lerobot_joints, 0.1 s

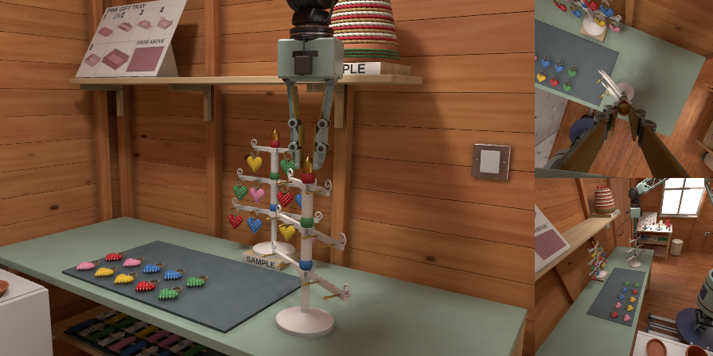R joints 16 30 87 0 64 151, 802 -216 375, 0 0 -100, 24 -97 0, 25. Torso joints 157. Base. Camera -80 -737 510, 80 57 -17, 58 -81 1
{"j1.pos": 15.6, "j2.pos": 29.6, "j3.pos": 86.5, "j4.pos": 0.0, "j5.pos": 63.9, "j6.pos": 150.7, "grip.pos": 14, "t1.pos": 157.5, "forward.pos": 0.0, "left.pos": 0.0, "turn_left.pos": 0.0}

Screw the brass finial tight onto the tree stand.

{"j1.pos": 15.6, "j2.pos": 29.6, "j3.pos": 86.6, "j4.pos": 0.0, "j5.pos": 63.8, "j6.pos": 167.2, "grip.pos": 20, "t1.pos": 157.4, "forward.pos": 0.0, "left.pos": 0.0, "turn_left.pos": 0.0}
